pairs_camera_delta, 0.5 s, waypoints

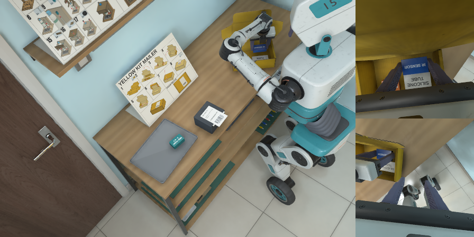R 621 -440 1638, -2 54 84, 100 2 1, 59. L 466 -408 1798, 15 28 95, 99 -9 -13, 73. Base. Camera 1400, -15 -54 -83

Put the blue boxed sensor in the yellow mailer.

R: position x=+0 y=+0 z=+0 | L: position x=+5 y=+18 z=+30 rotation rx=+0.1 ry=+0.1 rz=+0.1 grip=+15 | base forward=+0 left=+0 turn_left=+0.0
